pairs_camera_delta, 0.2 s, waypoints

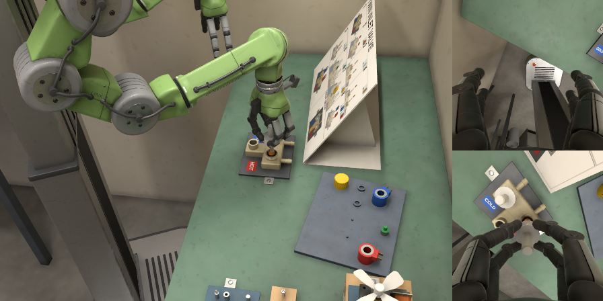R 110 -36 1193, 9 72 69, 66 48 -58, 15, tips 19 -15 146, 18 15 145, -18 15 145, -18 -14 145. L -26 -312 1373, 9 72 69, 25 65 -72, 126, tips 18 74 147, 18 -74 147, -18 -74 147, -18 74 147. Base. Camera 908, -9 -72 -69

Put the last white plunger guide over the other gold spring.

R: position x=+1 y=+8 z=+8 rotation rx=+0.1 ry=-3.3 rz=-3.1 grip=-15 thumb thumb_x=-1 thumb_y=+15 thumb_z=-6 index index_x=+2 index_y=-20 index_z=-9 middle middle_x=+2 middle_y=-21 middle_z=-9 ring ring_x=+2 ring_y=+19 ring_z=-8 | L: position x=+0 y=+0 z=+0 rotation rx=+0.0 ry=-0.1 rz=+0.0
